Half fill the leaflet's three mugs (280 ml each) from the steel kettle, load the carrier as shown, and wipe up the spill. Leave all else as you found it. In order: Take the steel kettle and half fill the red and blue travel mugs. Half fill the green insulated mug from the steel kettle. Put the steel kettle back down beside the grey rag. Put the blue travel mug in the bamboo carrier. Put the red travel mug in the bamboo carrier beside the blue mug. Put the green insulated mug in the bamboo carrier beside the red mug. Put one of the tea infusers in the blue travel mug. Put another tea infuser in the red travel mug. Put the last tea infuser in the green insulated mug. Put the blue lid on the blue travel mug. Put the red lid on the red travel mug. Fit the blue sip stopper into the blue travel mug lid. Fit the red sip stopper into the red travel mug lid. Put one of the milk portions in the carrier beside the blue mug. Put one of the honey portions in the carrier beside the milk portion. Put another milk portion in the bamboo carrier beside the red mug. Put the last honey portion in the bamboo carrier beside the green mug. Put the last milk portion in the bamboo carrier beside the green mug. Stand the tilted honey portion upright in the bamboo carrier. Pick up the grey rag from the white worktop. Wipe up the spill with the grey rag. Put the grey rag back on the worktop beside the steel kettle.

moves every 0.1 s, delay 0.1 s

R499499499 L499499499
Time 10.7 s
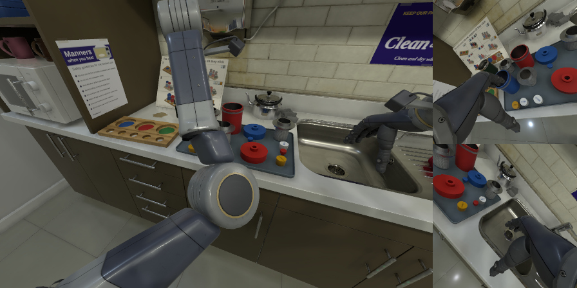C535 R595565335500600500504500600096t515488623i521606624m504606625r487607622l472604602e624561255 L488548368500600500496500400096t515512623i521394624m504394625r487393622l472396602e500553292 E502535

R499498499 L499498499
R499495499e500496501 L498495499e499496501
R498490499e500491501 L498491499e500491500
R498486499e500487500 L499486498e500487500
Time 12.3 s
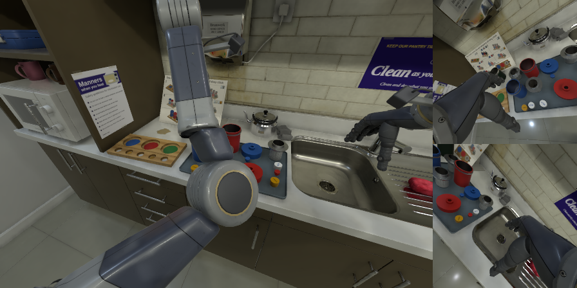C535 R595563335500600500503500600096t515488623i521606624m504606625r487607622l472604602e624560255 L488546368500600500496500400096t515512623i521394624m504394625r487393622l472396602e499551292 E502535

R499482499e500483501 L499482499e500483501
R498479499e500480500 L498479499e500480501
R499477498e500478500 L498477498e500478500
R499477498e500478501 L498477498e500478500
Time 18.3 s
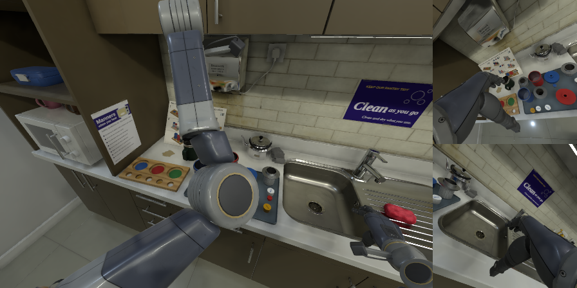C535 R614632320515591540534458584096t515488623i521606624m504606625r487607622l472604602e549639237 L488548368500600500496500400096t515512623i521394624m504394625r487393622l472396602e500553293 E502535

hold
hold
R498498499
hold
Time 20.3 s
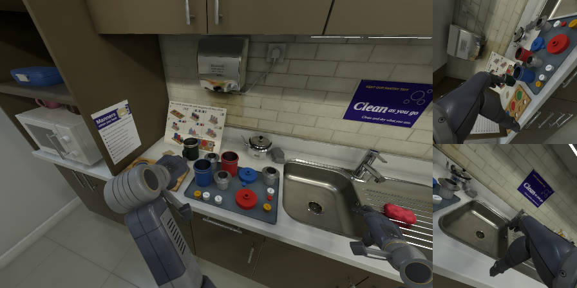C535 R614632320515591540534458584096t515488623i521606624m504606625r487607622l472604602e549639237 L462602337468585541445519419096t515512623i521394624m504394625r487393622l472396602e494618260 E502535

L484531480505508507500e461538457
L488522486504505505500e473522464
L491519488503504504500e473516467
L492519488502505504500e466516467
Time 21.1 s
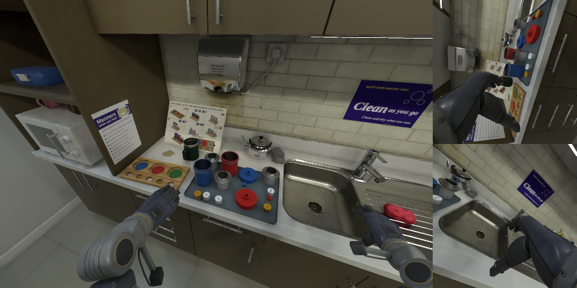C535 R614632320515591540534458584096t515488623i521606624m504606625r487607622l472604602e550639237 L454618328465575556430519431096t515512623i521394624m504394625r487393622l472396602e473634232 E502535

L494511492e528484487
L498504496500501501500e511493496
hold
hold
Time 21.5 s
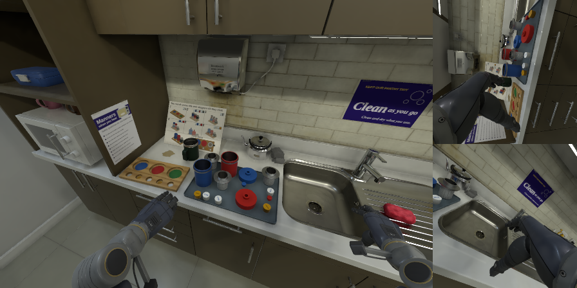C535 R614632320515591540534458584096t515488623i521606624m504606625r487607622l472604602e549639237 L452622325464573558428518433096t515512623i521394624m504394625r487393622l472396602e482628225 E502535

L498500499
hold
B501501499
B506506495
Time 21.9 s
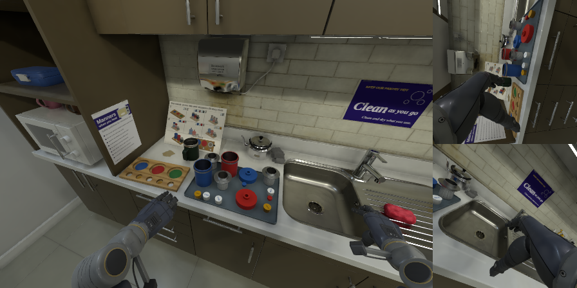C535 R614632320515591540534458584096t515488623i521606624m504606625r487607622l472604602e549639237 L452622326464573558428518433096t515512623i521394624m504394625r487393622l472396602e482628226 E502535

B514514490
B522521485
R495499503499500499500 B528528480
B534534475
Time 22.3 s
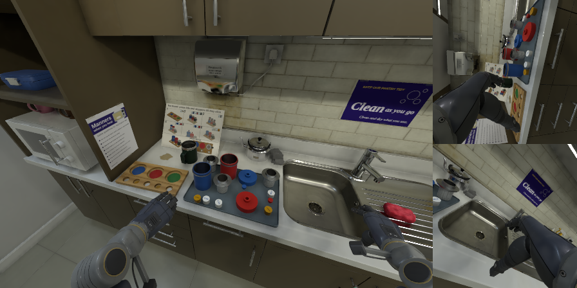C535 R613632320516591539534458584096t515488623i521606624m504606625r487607622l472604602e548639238 L451622326464573558428518433096t515512623i521394624m504394625r487393622l472396602e481628227 E502535

B540538471
B544541468
B546544467
B548546466
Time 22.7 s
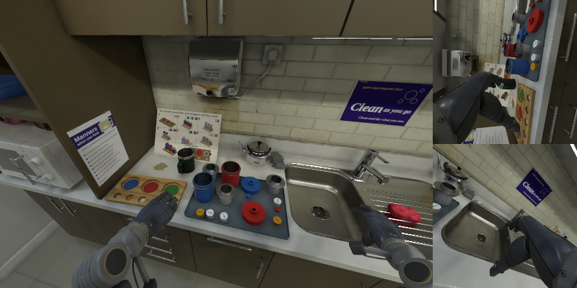C535 R614632320516591539534458584096t515488623i521606624m504606625r487607622l472604602e552639236 L452622326464573558428518433096t515512623i521394624m504394625r487393622l472396602e484628223 E502535

B548546465
B547545466
B545543468
B541540470
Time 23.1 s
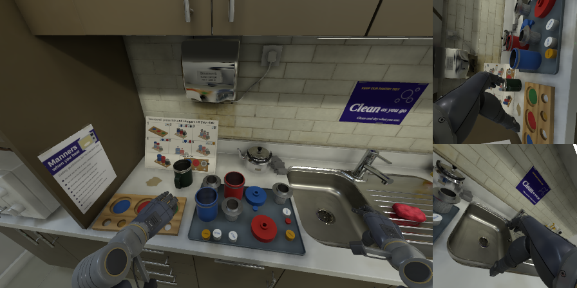C535 R614632320516591539534458584096t515488623i521606624m504606625r487607622l472604602e552639235 L452622325464573558428518433096t515512623i521394624m504394625r487393622l472396602e485628223 E502535

B536535473
B531530478
B524524483
B517517487
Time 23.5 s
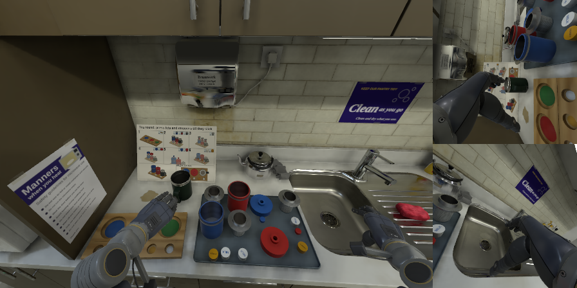C535 R614632319516591539534458584096t515488623i521606624m504606625r487607622l472604602e550639236 L452622325464573558428518433096t515512623i521394624m504394625r487393622l472396602e483628224 E502535

B509509493
hold
hold
hold
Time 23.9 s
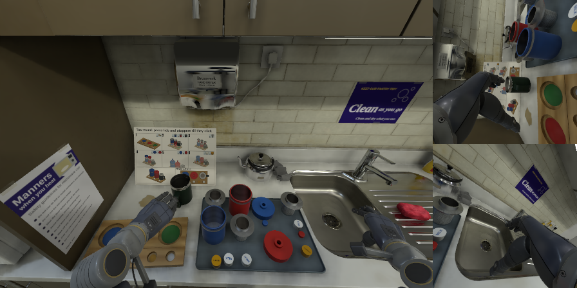C535 R614632319516591539534458584096t515488623i521606624m504606625r487607622l472604602e550639236 L452622325464573558428518433096t515512623i521394624m504394625r487393622l472396602e483628225 E502535

hold
hold
hold
hold
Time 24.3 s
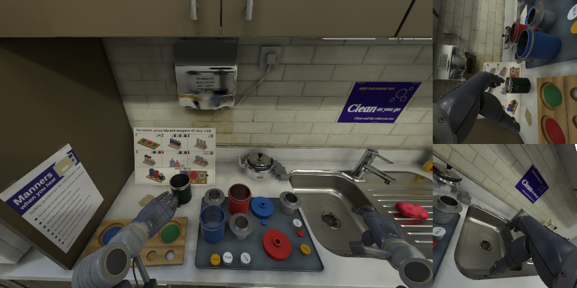C535 R614632320516591539534458584096t515488623i521606624m504606625r487607622l472604602e550639237 L452622325464573558428517433096t515512623i521394624m504394625r487393622l472396602e482628225 E502535

hold
hold
hold
E499506
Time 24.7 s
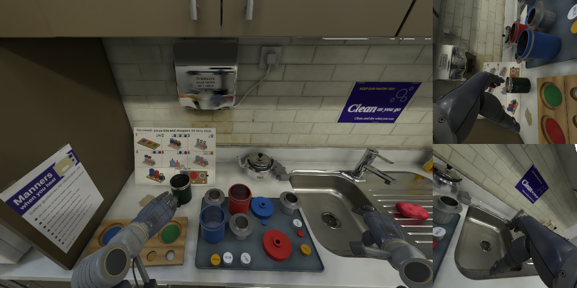C535 R614632320516591539534458584096t515488623i521606624m504606625r487607622l472604602e549639237 L452622325464573558428518433096t515512623i521394624m504394625r487393622l472396602e482628226 E502535

E496526
E493548
E492557
E494545
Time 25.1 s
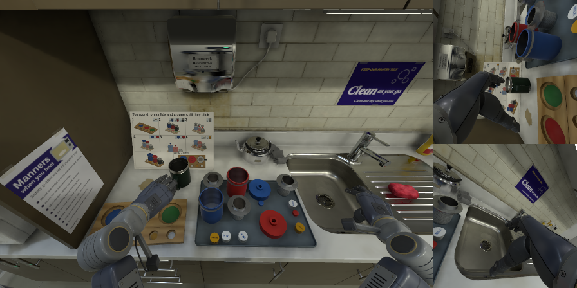C542 R612629323515591539532458585096t515488623i521606624m504606625r487607622l472604602e549636239 L450619326463573557429517432096t515512623i521394624m504394625r487393622l472396602e482625226 E501542

hold
hold
hold
hold
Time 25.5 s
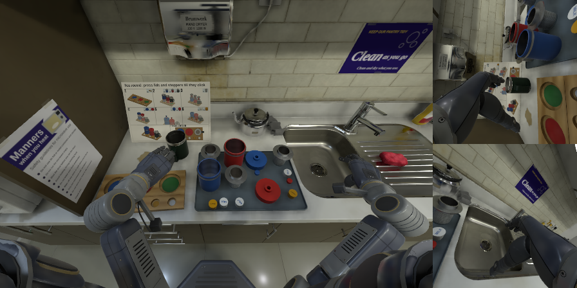C549 R611627327514591540531458585096t515488623i521606624m504606625r487607622l472604602e549634242 L448617326462573557430518431096t515512623i521394624m504394625r487393622l472396602e482623228 E500549

hold
hold
hold
hold
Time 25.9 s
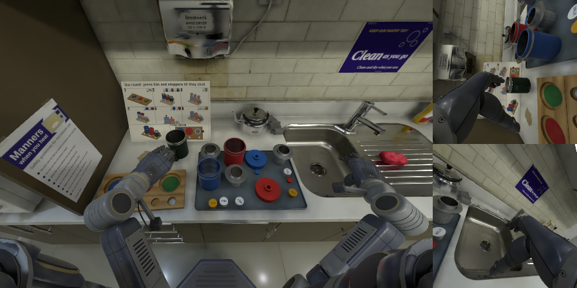C549 R611627327514591540531458585096t515488623i521606624m504606625r487607622l472604602e549634242 L448617326462573557430518431096t515512623i521394624m504394625r487393622l472396602e482623228 E500549

L501501500500500499500
L503501502500500498500
L505502504499501497500e504499507
L507503506499501495500e506499509
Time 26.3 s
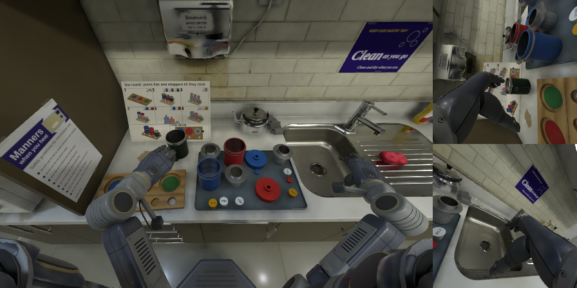C549 R611627327514591540531458585096t515488623i521606624m504606625r487607622l472604602e549634242 L450618328464575556430519431096t515512623i521394624m504394625r487393622l472396602e483623229 E500549

L509503508499501494500e506498510
L511502510500502494500e506498511
L513502512500502493500e507498514
L514500514500502492500e508498517
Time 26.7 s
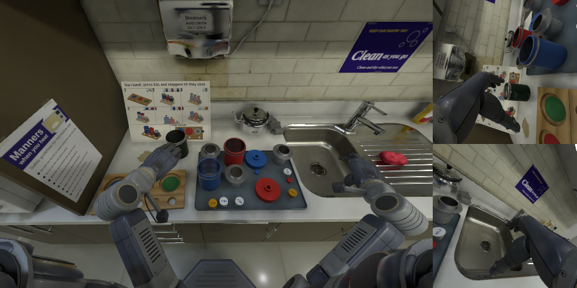C549 R611627327514591540531458585096t515488623i521606624m504606625r487607622l472604602e549634242 L454619332471578556431524432096t515512623i521394624m504394625r487393622l472396602e485622232 E500549

L515498517500502491500e507497520
L516497520500503491500e506496522
L516495522501503491500e505496524
L515491523501503491500
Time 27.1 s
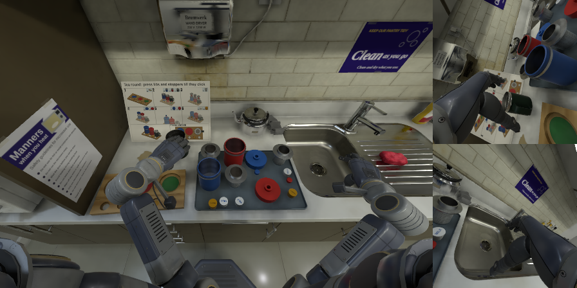C549 R611627327514591540531458585096t515488623i521606624m504606625r487607622l472604602e549634242 L462619340484581556432532434096t515512623i521394624m504394625r487393622l472396602e488621241 E500549

L513488525502504492500
L512485527502504492500e499496531
L509483528503504493500e496497532
L506481528503504494500e494496533
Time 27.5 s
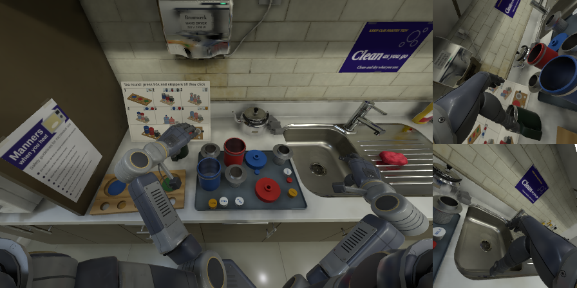C549 R611627327514591540531458585096t515488623i521606624m504606625r487607622l472604602e549634242 L468613352497581558433541439096t515512623i521394624m504394625r487393622l472396602e489619253 E500549

L504480529503504496500e490496534
L500479529503504498500e487495535
L496479527502504499500e483495535
L492479526502504500500e479495534
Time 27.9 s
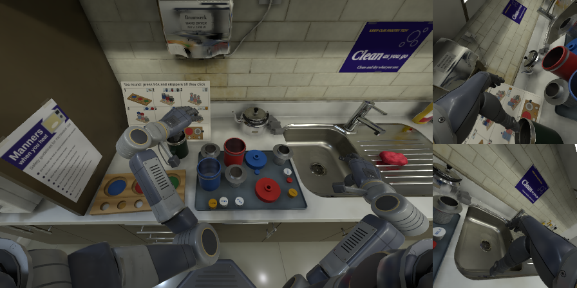C549 R611627327514591540531458585096t515488623i521606624m504606625r487607622l472604602e549634241 L470603367505579561431547445096t515512623i521394624m504394625r487393622l472396602e484616272 E500549

L488481524501503502500e476496533
L485483523500502503500e473495531
L481486521499502504500e470495528
L477490518499501505500e468495525
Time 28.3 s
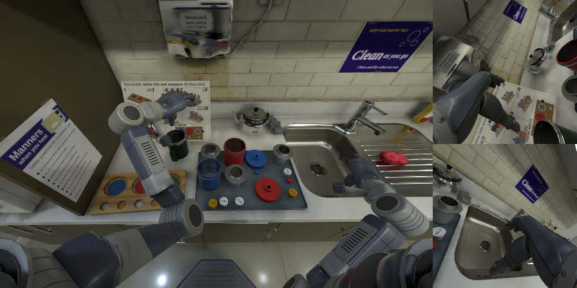C549 R611627327514591540531458585096t515488623i521606624m504606625r487607622l472604602e549634241 L465597376504580561427544447096t515512623i521394624m504394625r487393622l472396602e475615283 E500549

L474494516497501506500e466495522
L472496514496500507500e465494519
L469500511495499508500e465495516
L468503508495498507500e465495512
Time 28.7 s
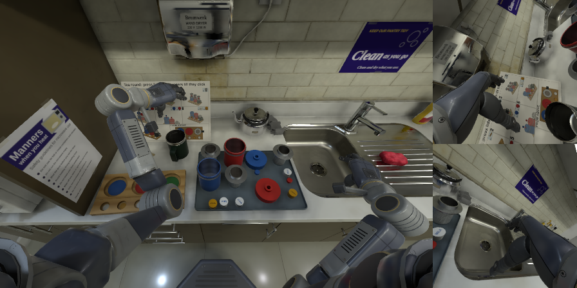C549 R611627326514591540531458585096t515488623i521606624m504606625r487607622l472604602e549634241 L453595383496583556423533445096t515512623i521394624m504394625r487393622l472396602e461612293 E500549

L467505506494497507500e465495509
L466507503493497507500e467494507
L466509501493497506500e469495505
L467509500493497506500e471495503
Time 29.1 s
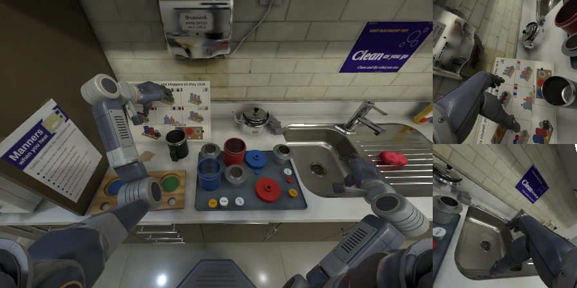C549 R611627326514591540531458585096t515488623i521606624m504606625r487607622l472604602e549634241 L436599386484588545423517439096t515512623i521394624m504394625r487393622l472396602e442609298 E500549

L469509498494497506500e474495501
L472508496494497505500e477496499
L476508495494497504500e480496499
L479506496495497503500e484497499
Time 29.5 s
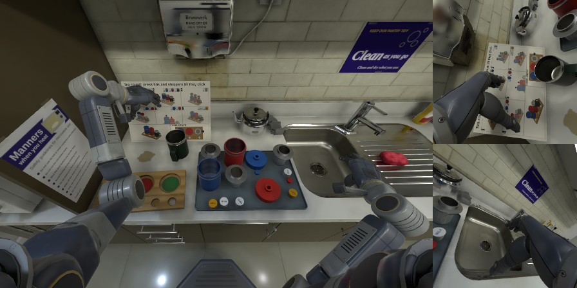C549 R611627326514591540531458585096t515488623i521606624m504606625r487607622l472604602e549634241 L425602384476590537424506435096t515512623i521394624m504394625r487393622l472396602e434608298 E500549

L484505496497497502500e488498499
L489504497498498502500e492498499
L494502498
L497500498
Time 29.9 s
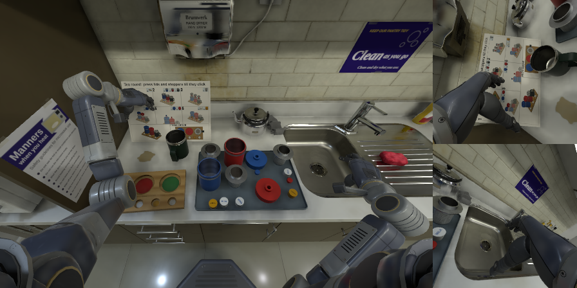C549 R611627326514591540531458585096t515488623i521606624m504606625r487607622l472604602e549634241 L418605383471591531427500432096t515512623i521394624m504394625r487393622l472396602e428607297 E500549

L499499498500500500500
hold
hold
hold
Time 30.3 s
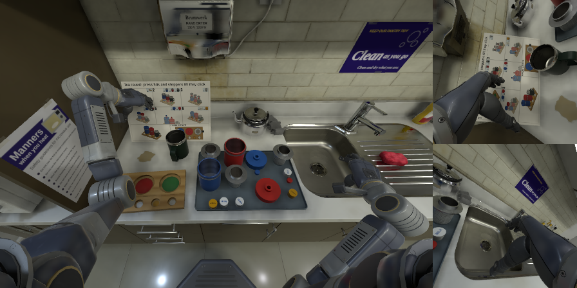C549 R611627326514591540531458585096t515488623i521606624m504606625r487607622l472604602e549634241 L418605383471591531427500432096t515512623i521394624m504394625r487393622l472396602e428607297 E500549

hold
hold
L501499498
hold
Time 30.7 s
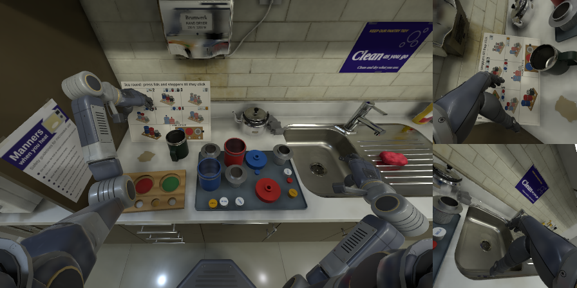C549 R611627326514591540531458585096t515488623i521606624m504606625r487607622l472604602e549634241 L418605383471591531427500432096t515512623i521394624m504394625r487393622l472396602e428607297 E500549

hold
hold
Rt500496498i501511495m500515496r498516494l497507495
Ri502508496m500519494r498518492l496505496
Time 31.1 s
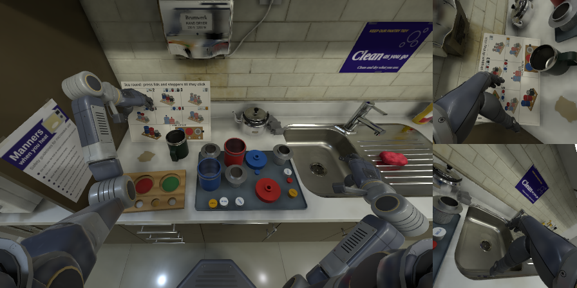C549 R611627326514591540531458585096t515488623i521606624m504607625r487607622l472604602e549634241 L418605383471591531427500432096t515512623i521394624m504394625r487393622l472396602e428607297 E500549

Ri502508497m500518494r498518491l496505496
Ri502508496m500512495r498512493l497505496
Rm500508497
Ri501509495m500507498l498505496
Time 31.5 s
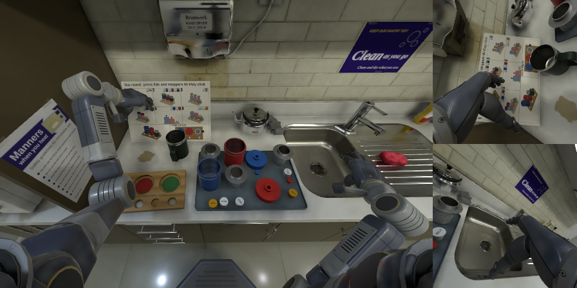C549 R611627326514591540531458585096t515484621i523616620m504628618r485629612l468608600e549634241 L418605383471591531427500432096t515512623i521394624m504394625r487393622l472396602e428607297 E500549

Ri501509494m500505498r500501499l498505496
Ri501509494m500505498l498505496
Ri501507495l498505496
Ri501507495l498505496
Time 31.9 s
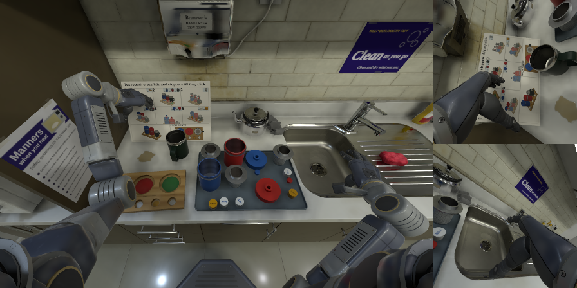C549 R611627326514591540531458585096t515484621i524626614m504636616r484631610l467612597e549634241 L418605383471591531427500432096t515512623i521394624m504394625r487393622l472396602e428607297 E500549

Ri500507494l498505495
Ri500507494l499505495
Rl499504495
Ri501506495l499505495
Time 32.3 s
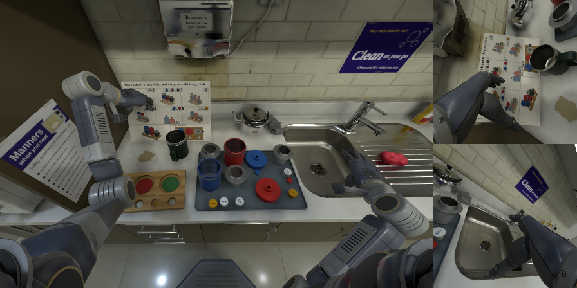C549 R611627326514591540531458585096t515484621i524631610m504636615r484631610l466616594e549634241 L418605383471591531427500432096t515512623i521394624m504394625r487393622l472396602e428607297 E500549

hold
R501500499i500502498
Rl499501499
hold
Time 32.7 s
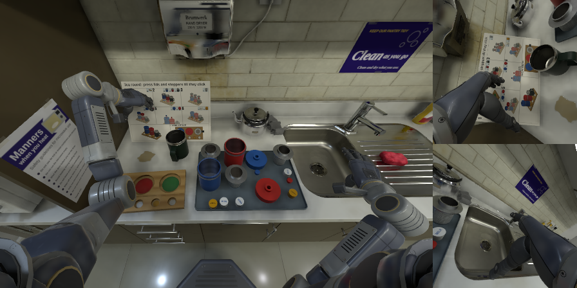C549 R611627326514591540531458585096t515484621i525635606m504636615r484631610l465619590e549634241 L418605383471591531427500432096t515512623i521394624m504394625r487393622l472396602e428607297 E500549

hold
R500499500
R499497503500498498500
R496493508500495495500
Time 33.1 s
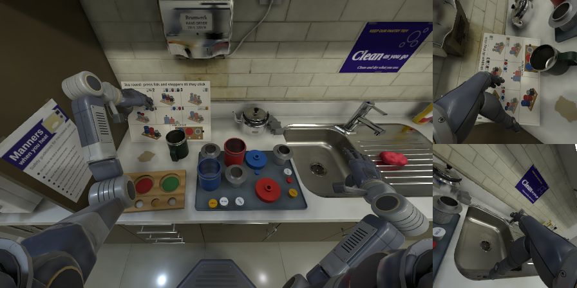C549 R611627327515591540530458585096t515484621i525635606m504636615r484631610l464619590e549634241 L418605383471591531427500432096t515512623i521394624m504394625r487393622l472396602e428607297 E500549

R494489515500492491500
R491484522500489486500
R488479527500486482500
R485476531500483479500e523498514
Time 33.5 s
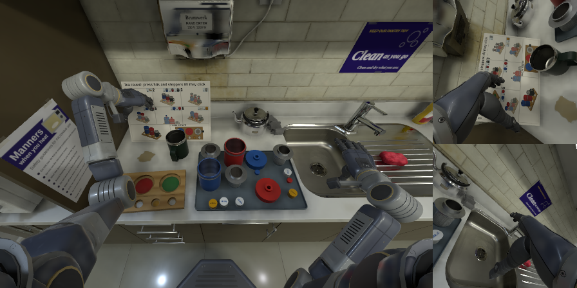C549 R608621335524588542511455589096t515484621i525635606m504636615r484631610l464619590e553634244 L418605383471591531427500432096t515512623i521394624m504394625r487393622l472396602e428607297 E500549

R481473534500481475500e527497515
R478470535500480471500e529495517 L500499498
R473468536500478467500e530492519
R469468535500477463500e532489520
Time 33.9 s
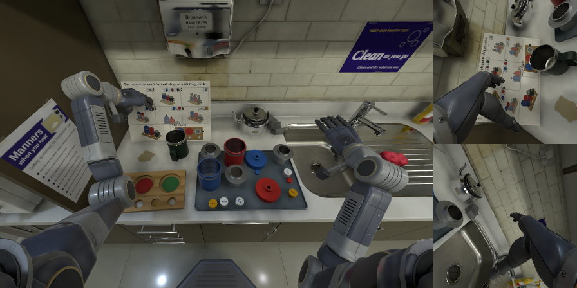C549 R600608351543574551467460586096t515484621i525635606m504636615r484631610l464619590e564632251 L418605383471590531427500432096t515512623i521394624m504394625r487393622l472396602e428607297 E500549

R465470534500476460500e534486520
R464472531500476458500e535483521
R462476527500477456500e535480520
R461482524500477455500e534477519
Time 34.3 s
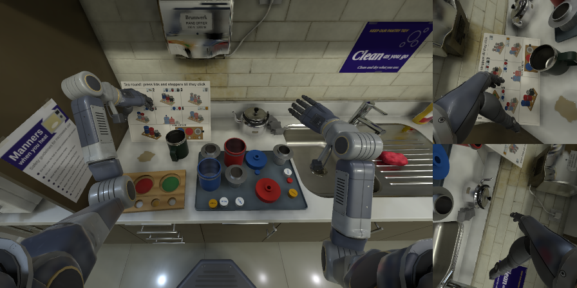C549 R583593368559537572422504562096t515484621i525635606m504636615r484631610l464619590e583624262 L418605383471591531427500432096t515512623i521394624m504394625r487393622l472396602e428607297 E500549

R463487520500477454500e533475518
R465493516499479454500e532472517
R469499512499480455500e530470516
R473505509498481457500e527470513
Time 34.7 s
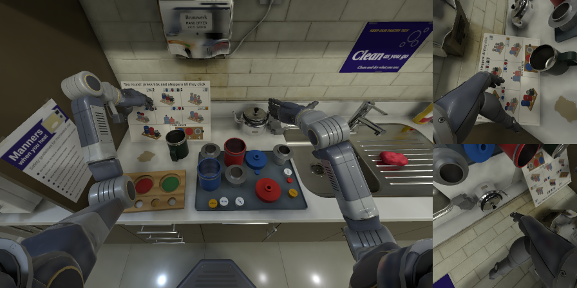C549 R569589376549503587425554539096t515484621i525635606m504636615r484631610l464619590e593615268 L418605383471591531427500432096t515512623i521394624m504394625r487393622l472396602e428607297 E500549

R478509507498483460500e524470512
R483511505498484463500e521471510
R488513502498486466500e518473508
R492514501497488470500e516474507
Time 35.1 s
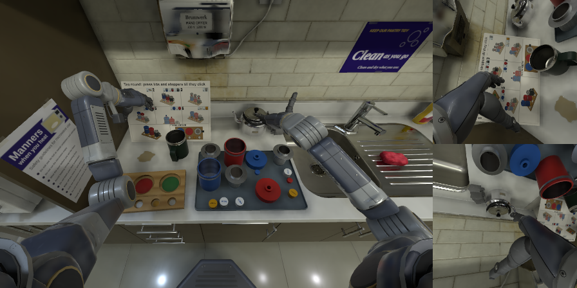C549 R559592380521484597462590523096t515484621i525635606m504636615r484631610l464619590e604602273 L418605382471591531427500432096t515512623i521394624m504394625r487393622l472396602e428607297 E500549

R496513500497490475500e511478506
R498511499498492480500e508482505
R499508499498494485500
R500505499499497490500
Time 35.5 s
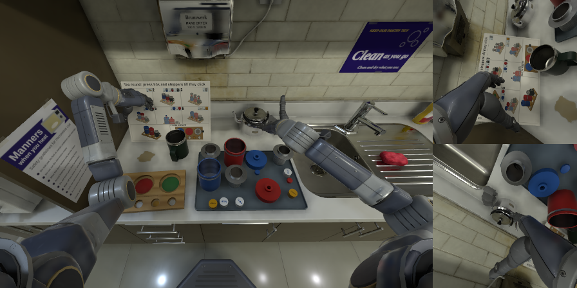C549 R556598380501484599494598516096t515484621i525635606m504636615r484631610l464619590e609593275 L418605382471591531427500432096t515512623i521394624m504394625r487393622l472396602e428607297 E500549

hold
R499500498500499499500
hold
hold
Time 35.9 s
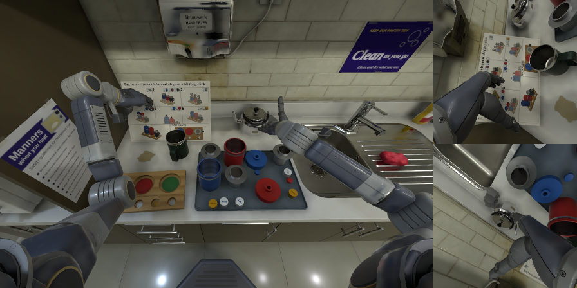C549 R556599380498484599500599516096t515484621i525635606m504636615r484631610l464619590e610591276 L418605382471591531427500432096t515512623i521394624m504394625r487393622l472396602e428607297 E500549

R500499499
R500503502
R500509508499500500500
R500516514
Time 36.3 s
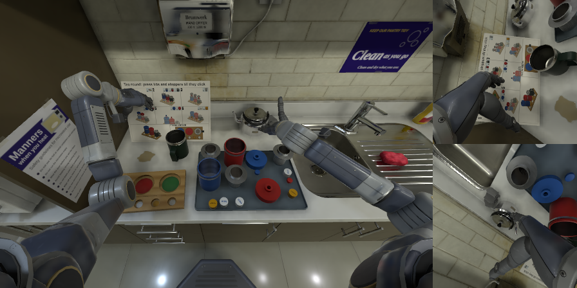C549 R556601382498485599500599515096t515484621i525635606m504636615r484631610l464619590e609591277 L418605383471590531427500432096t515512623i521394624m504394625r487393622l472396602e428607297 E500549

R500521519498500500500
R500524521
R499524521498500500500
R499524521
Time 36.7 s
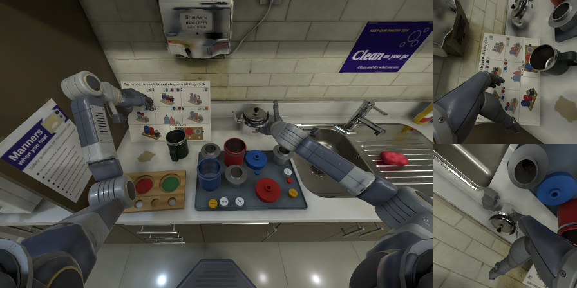C549 R556611391498487599500599513096t515484621i525635606m504636615r484631610l464619590e605593281 L418605382471591531427500432096t515512623i521394624m504394625r487393622l472396602e428607297 E500549

R500524521498500500500
R500521520
R500515518500500500500
R500508513502500501500
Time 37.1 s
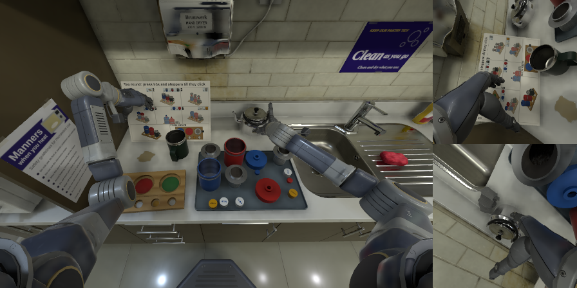C549 R556620400498489599500599511096t515484621i525635606m504636615r484631610l464619590e601594285 L418605382471591531427500432096t515512623i521394624m504394625r487393622l472396602e428607297 E500549

R500499507504500501500
R500493501504500500500
R500488497504500500500
R500485496506500500500m501498502
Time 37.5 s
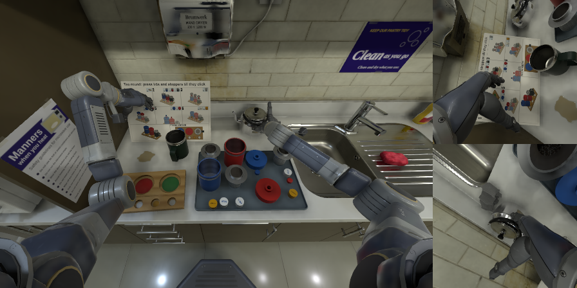C549 R556619403498484599499599516096t515484621i525635606m504638614r484631610l464619590e599596287 L418605382471591531427500432096t515512623i521394624m504394625r487393622l472396602e428607296 E500549

R500484497507500500500m501496503
R500484499508500500500m501493506
R501484502510500500500m500489508
R500486505512500500500m500498501
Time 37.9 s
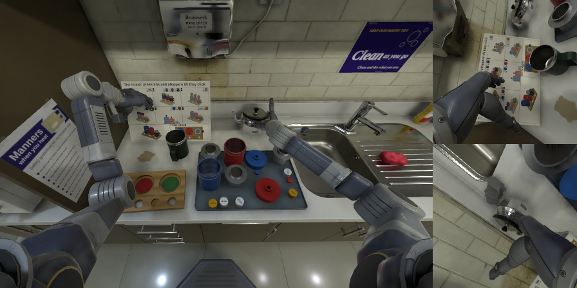C549 R556612402498472596499596528096t515484621i525635606m505633619r484631610l464619590e599599284 L418605383471591531427500432096t515512623i521394624m504394625r487393622l472396602e428607297 E500549

R500488508514501500500m500502498
R499492511514500501500m500505496
R499495513512500500500
R499497515510500500500
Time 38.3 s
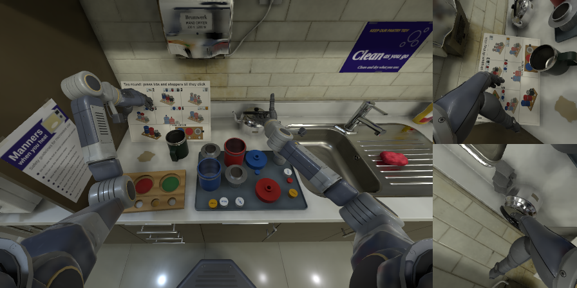C549 R556607407499454589499589546096t515484621i525635606m505636616r484631610l464619590e591608283 L418605382471591531427500432096t515512623i521394624m504394625r487393622l472396602e428607297 E500549

R499498516509500500500
R500499516508500500500
R500500516507500500500
R500500515505500500500
